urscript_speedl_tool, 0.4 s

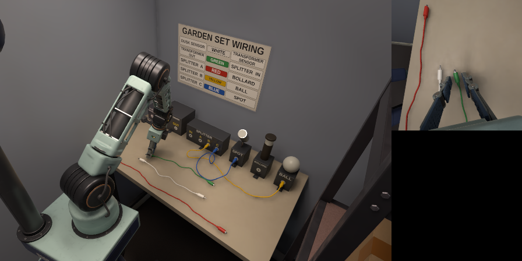R -178 828 891, -25 97 6, 24 0 97, 32. Base. Camera 857, 3 60 80, 100 -6 0

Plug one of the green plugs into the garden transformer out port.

speedl(in_tool([-0.003, 0.000, 0.012, 0.00, 0.00, 0.00]), a=5)
rq_move(196)
set_base([0.000, 0.000, 0.000])
